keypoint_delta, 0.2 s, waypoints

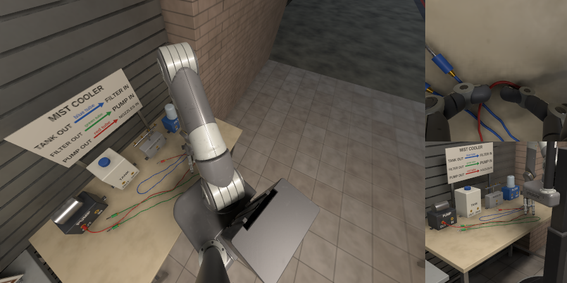R -126 897 449, 0 100 0, 19 0 -98, 12, tips 0 -19 157, 30 114 165, 0 16 159, -30 115 165. Base. Camera 918, 0 85 53, 100 0 0

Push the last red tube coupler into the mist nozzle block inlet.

R499482500498500512502500488t500495501i500510492m500506501r500509493 B500500500
